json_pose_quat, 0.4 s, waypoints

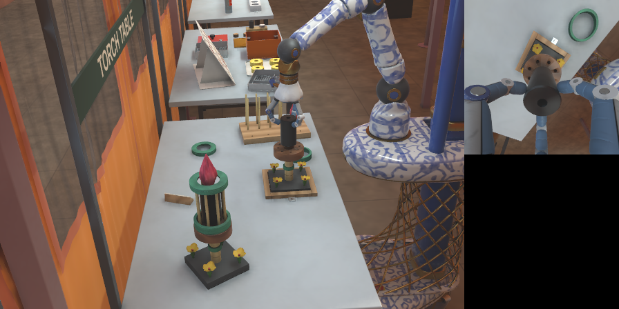R 443 130 246, 1 -1 -100, -100 -1 -1, 52, tips 0 -34 135, 31 17 136, -28 16 133. Base. Camera 618 1647 985, 1 -87 -49, -100 2 -6
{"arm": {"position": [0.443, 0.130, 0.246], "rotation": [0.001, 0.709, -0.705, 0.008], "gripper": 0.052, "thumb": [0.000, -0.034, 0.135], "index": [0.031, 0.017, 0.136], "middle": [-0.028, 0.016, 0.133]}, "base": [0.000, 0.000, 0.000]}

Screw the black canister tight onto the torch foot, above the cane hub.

{"arm": {"position": [0.442, 0.130, 0.246], "rotation": [-0.003, 0.419, -0.908, 0.010], "gripper": 0.034, "thumb": [0.000, -0.028, 0.135], "index": [0.021, 0.012, 0.133], "middle": [-0.019, 0.011, 0.128]}}
